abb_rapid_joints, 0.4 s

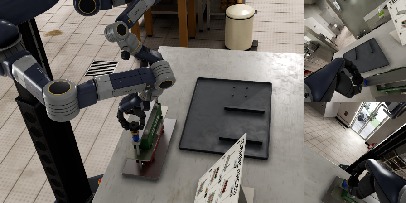R joints 12 86 -94 61 110 -115 -142, 446 -96 245, 0 0 -100, -96 -26 0, 31, tips 15 20 125, 24 66 126, 6 67 126, -10 41 66, -21 39 60. L joints 37 91 -104 129 51 -101 126, 380 162 244, 0 0 -100, -84 -54 0, 32, tips 15 -21 124, 24 -69 125, 6 -67 126, -10 -40 66, -22 -39 59. Torso joints 779. Base. Camera 1066 -862 1151, -44 63 -64, 86 50 -10
T_ROB_R: MoveAbsJ [11.9,86.0,-93.8,61.1,110.0,-115.1,-141.9], vmax, fine, tool0;
T_ROB_R: g_MoveTo 31.2;
T_ROB_R: Set_thumb [14.9,20.0,124.8];
T_ROB_R: Set_index [23.8,65.8,125.9];
T_ROB_R: Set_middle [6.3,66.6,125.9];
T_ROB_R: Set_ring [-9.8,40.7,65.7];
T_ROB_R: Set_little [-21.0,38.7,59.8];
T_ROB_L: MoveAbsJ [37.0,90.6,-104.3,129.4,51.0,-100.9,125.8], vmax, fine, tool0;
T_ROB_L: g_MoveTo 32.2;
T_ROB_L: Set_thumb [14.7,-21.1,124.4];
T_ROB_L: Set_index [23.7,-69.2,125.2];
T_ROB_L: Set_middle [6.5,-67.4,125.6];
T_ROB_L: Set_ring [-9.7,-40.2,65.8];
T_ROB_L: Set_little [-21.5,-39.5,59.5];
Set_torso [778.9];
Set_base [0.0,0.0,0.0];

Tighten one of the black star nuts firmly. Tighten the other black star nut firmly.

T_ROB_R: MoveAbsJ [22.3,83.2,-89.4,65.3,117.0,-103.3,-112.8], vmax, fine, tool0;
T_ROB_R: g_MoveTo 13.3;
T_ROB_R: Set_thumb [17.2,45.8,117.9];
T_ROB_R: Set_index [22.3,54.7,122.4];
T_ROB_R: Set_middle [5.5,53.7,120.7];
T_ROB_R: Set_ring [-9.8,40.6,60.9];
T_ROB_R: Set_little [-20.0,39.3,55.5];
T_ROB_L: MoveAbsJ [37.3,90.8,-104.2,129.8,51.1,-100.6,125.4], vmax, fine, tool0;
T_ROB_L: g_MoveTo 13.3;
T_ROB_L: Set_thumb [16.5,-41.3,119.7];
T_ROB_L: Set_index [22.9,-58.6,122.9];
T_ROB_L: Set_middle [5.5,-59.6,122.3];
T_ROB_L: Set_ring [-9.7,-40.2,61.7];
T_ROB_L: Set_little [-20.3,-39.5,56.0];
Set_torso [778.1];
